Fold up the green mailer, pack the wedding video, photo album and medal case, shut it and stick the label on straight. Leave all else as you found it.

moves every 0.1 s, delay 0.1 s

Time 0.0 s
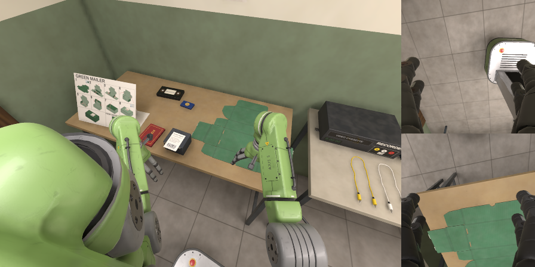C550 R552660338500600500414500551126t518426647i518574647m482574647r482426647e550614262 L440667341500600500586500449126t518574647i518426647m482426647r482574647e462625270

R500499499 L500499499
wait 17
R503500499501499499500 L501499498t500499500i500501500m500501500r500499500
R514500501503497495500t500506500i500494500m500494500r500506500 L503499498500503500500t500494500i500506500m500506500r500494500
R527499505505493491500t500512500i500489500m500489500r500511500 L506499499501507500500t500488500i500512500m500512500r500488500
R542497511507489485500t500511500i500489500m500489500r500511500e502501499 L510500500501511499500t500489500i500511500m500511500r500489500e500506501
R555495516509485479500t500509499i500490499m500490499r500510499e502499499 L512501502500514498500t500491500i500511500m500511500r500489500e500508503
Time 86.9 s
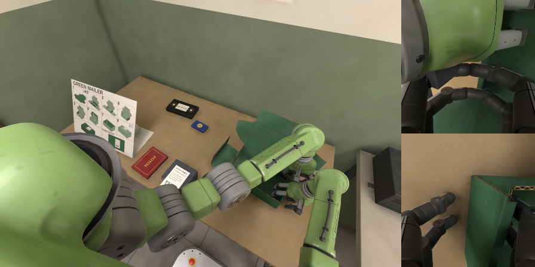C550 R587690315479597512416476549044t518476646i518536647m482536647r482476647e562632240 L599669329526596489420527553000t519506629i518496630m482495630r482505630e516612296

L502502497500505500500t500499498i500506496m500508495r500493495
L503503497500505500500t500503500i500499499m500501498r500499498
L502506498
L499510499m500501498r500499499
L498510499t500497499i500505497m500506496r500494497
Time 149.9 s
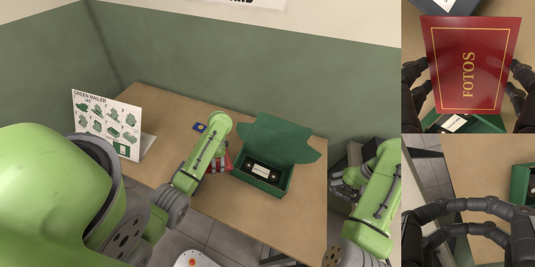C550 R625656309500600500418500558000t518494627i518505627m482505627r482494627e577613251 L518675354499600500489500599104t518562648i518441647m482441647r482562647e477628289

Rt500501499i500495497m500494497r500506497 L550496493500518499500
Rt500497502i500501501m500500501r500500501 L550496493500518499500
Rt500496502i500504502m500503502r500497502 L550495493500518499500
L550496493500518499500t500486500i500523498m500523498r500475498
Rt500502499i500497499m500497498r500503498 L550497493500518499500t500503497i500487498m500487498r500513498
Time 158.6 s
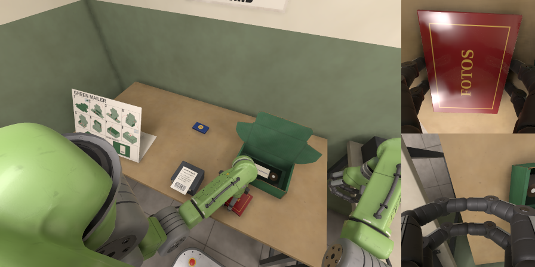C550 R625656309500600500418500558000t518494627i518504627m482505627r482494627e577613251 L537701324500600500564500577108t518562647i518437647m482437647r482562647e476638276

Rt500497502i500502501m500501501r500499501 Lt500496502i500513502m500514502r500487502
Rt500496502i500504502m500503502r500497502 Lt500487503i500526502m500528502r500474502
Lt500481503i500535501m500536501r500466501
Rt500504498i500495497m500495497r500505496 Lt500481502i500533501m500534501
Rt500512493i500484489m500484489r500516488 Lr500466500
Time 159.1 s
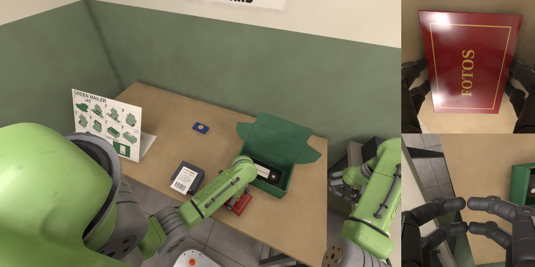C550 R625656309500600500418500558002t518490629i518507629m482508629r482492629e577613251 L537701324500600500566500575104t518561648i518440647m482440647r482560647e476638276

Rt500517488i500477481m500478481r500523481
Rt500512492i500482487m500482486r500519486
Rt500507495i500487491m500487491r500513491
Rt500503498i500493496m500493496r500507496
Rt500499501i500499500m500499500r500501500
Rt500496502i500504502m500503502r500496502
Rt500496501 L499498500
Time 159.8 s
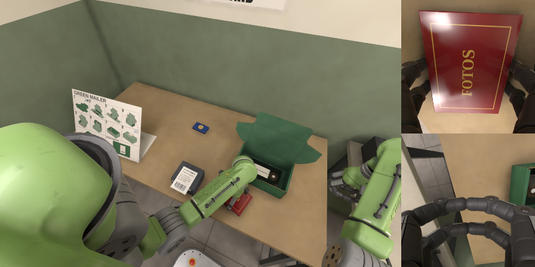C550 R625656309500600500418500558000t518492628i518505628m482506628r482494627e577613251 L537701324500600500566500575104t518561648i518441647m482440647r482560647e476638276

Rt500498500i500502500m500501500r500499500 L499491500
Rt500508495i500489493m500489493r500511493 L500483500
Rt500515490i500479484m500479484r500521484 L500475499
Rt500515490i500479484m500479483r500522484 L499468499
Rt500509494i500485489m500484489r500516489 L499462499e504492503
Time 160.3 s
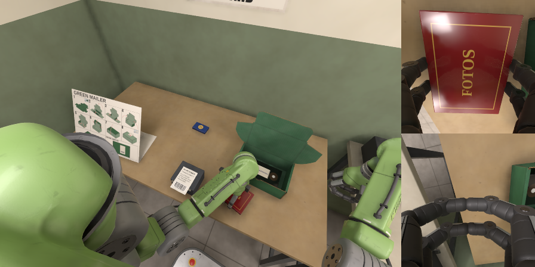C550 R624656309500600500418500558000t518494627i518504627m482505627r482494626e577613251 L537693323500600500566500576104t518561648i518441647m482440647r482560647e476637276

Rt500505497i500490494m500490494r500510494 L500460500
Rt500501500i500496498m500495498r500505498 L503460502500499500500
Rt500497502i500502501m500501501r500499501 L508464506
Rt500496502i500504502m500503502r500497502 L518474513499497500500
L527484519499495500500
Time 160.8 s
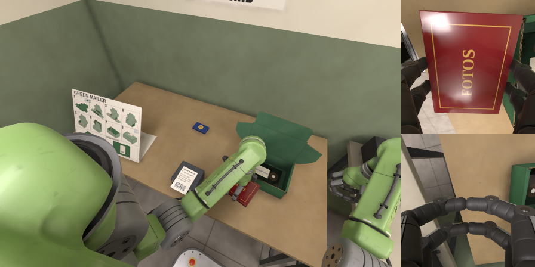C550 R625656309500600500418500558000t518491629i518505628m482507628r482493628e577613251 L540673326501600501564499576104t518561648i518441647m482440647r482560647e479630278

Rt500504498i500495497m500495496r500505497 L533494524500494500500
Rt500512493i500484489m500484488r500516489 L536500526501494500500
Rt500517488i500477481m500477481r500522481 L538501527501494500500
Rt500512492i500482487m500481486r500519486 L537501526501494499500
Rt500507496i500487492m500486491r500514491 L532501523501494499500
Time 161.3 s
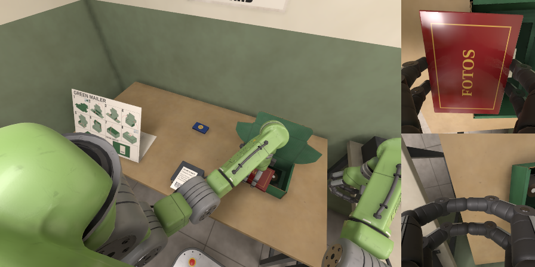C550 R624656309500600500418500558000t518494627i518505627m482505627r482494627e577613251 L559671339499600500555501583104t518561648i518441647m482440647r482560647e497623292

Rt500503498i500493496m500493496r500508496 L525500519501495499500
Rt500499500i500499499m500499499r500502499 L518500514501497499500
Rt500496502i500504502m500504502r500497502 L511500508501498499500
Rt500496502 L504499503
Rt500498501i500502501m500501501r500499501
